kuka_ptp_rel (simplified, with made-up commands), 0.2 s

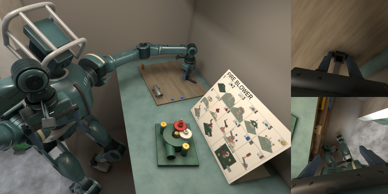R joints 151 52 -100 111 -40 112 -94, 277 -221 303, -1 0 -100, -35 -94 0, 110. L joints 95 65 -94 43 91 -92 -39, 467 634 23, 0 -1 -100, 29 96 -1, 42. Torso joints 252. Base. Camera 642 -398 733, -32 67 -67, 90 43 1

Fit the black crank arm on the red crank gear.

L: GRIP(2.3)
